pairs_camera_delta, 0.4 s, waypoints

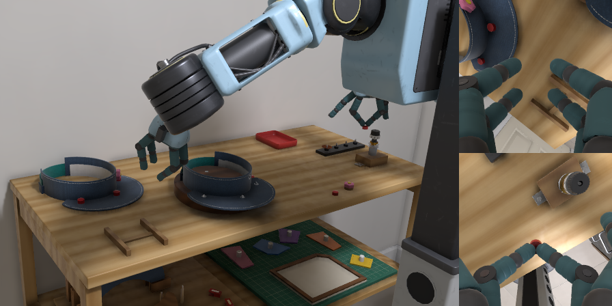R 383 -95 1530, -1 86 51, 100 -2 5, 112, tips 19 -89 118, 19 70 126, -19 8 127, -19 -8 127. L -158 30 1179, -34 78 53, 84 51 -21, 27, tips 18 22 131, 19 -21 131, -19 -22 131, -19 22 131. Base. Camera 1365, 5 -94 -34

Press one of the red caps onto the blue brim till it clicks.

R: position x=-119 y=+34 z=-85 rotation rx=-1.7 ry=-33.8 rz=-9.2 index index_x=+0 index_y=+0 index_z=+0 middle middle_x=+0 middle_y=-15 middle_z=-8 ring ring_x=+0 ring_y=+15 ring_z=-9 | L: position x=+0 y=+0 z=+0 grip=+1 index index_x=+0 index_y=+0 index_z=+0 middle middle_x=+0 middle_y=+0 middle_z=+0 ring ring_x=+0 ring_y=+0 ring_z=+0 | base forward=+0 left=+0 turn_left=+0.0
